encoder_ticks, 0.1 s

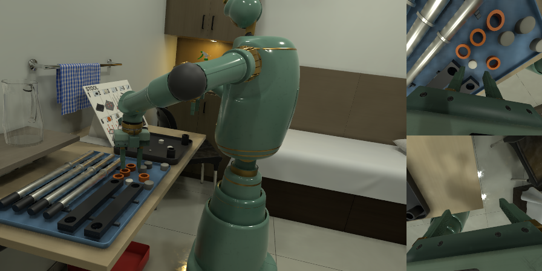R joints 7 45 1 131 159 164 137, 330 -347 899, 0 0 -100, 0 -100 0, 110. L joints 75 72 -95 112 -131 82 -35, 388 369 836, -1 1 -100, -82 -57 0, 42. Torso joints 328. Base. Camera 24 1171 1231, 15 -94 -29, -98 -19 11
2126,2560,2062,3541,3860,3912,3605,110,2902,2870,964,3327,560,2978,1654,42,328,0,0,2048

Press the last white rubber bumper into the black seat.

2126,2560,2062,3541,3860,3912,3605,110,2884,2870,963,3308,566,2950,1657,42,328,0,0,2048
